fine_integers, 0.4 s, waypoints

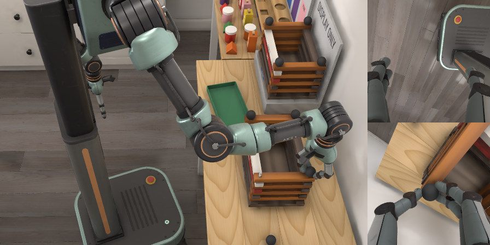R 488 -467 984, 0 0 -100, -32 95 0, 19, tips 0 -18 144, 12 18 146, -12 18 146. L 0 300 677, 0 0 -100, 0 -100 0, 126, tips 0 75 145, 12 -74 147, -12 -74 147. Base. Camera -116 -985 2044, 23 59 -77, 93 -36 1
48800,-46735,98399,5157,-30973,-67,1927,0,-1801,14426,1151,1842,14607,-1152,1830,14568,-7,30030,67717,-31403,2,16,12610,0,7514,14544,1151,-7409,14653,-1152,-7409,14653,0,0,0

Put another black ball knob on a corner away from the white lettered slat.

48604,-46818,98305,-9692,-29812,63,479,0,785,13127,1152,-357,13712,-1151,-261,13748,19,30008,67734,-31393,2,9,12610,0,7515,14544,1151,-7410,14652,-1152,-7410,14652,-7,6,-2
